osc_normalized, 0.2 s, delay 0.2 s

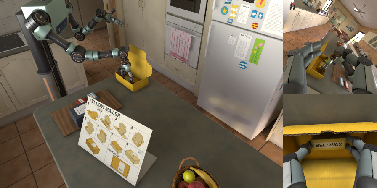R 607 -168 46, 4 4 -100, -67 74 0, 75, tips 0 -49 146, 12 43 147, -12 43 147. L 540 115 392, 72 -68 -11, -50 -63 60, 42, tips 0 30 145, 12 -29 147, -12 -29 146. Base. Camera 817 -1467 942, -7 78 -63, 100 5 -4

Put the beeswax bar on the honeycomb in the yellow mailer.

[0.000, 0.000, 0.000, 0.000, 0.000, 0.000, -0.35, 0.000, -0.022, 0.000, 0.000, 0.022, 0.000, 0.000, 0.021, 0.000, 0.000, 0.000, 0.000, 0.000, 0.000, 0.000, 0.33, 0.000, 0.000, 0.000, 0.000, 0.000, 0.000, 0.000, 0.000, 0.000, 0.000, 0.000, 0.000]
